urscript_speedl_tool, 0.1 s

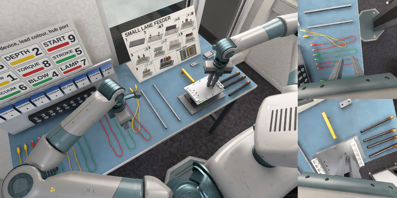R 313 806 585, 0 100 0, 100 0 -3, 15. L -143 736 326, 0 100 0, 50 0 -87, 32. Base. Camera 1775, -4 85 52, 100 4 0

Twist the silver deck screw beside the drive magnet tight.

speedl(in_tool([-0.003, 0.001, -0.001, -0.02, -0.03, -2.17]), a=5) # right
rq_move(225) # right
speedl(in_tool([0.000, 0.000, 0.000, 0.00, 0.00, 0.00]), a=5) # left
rq_move(192) # left
set_base([0.000, 0.000, 0.00])
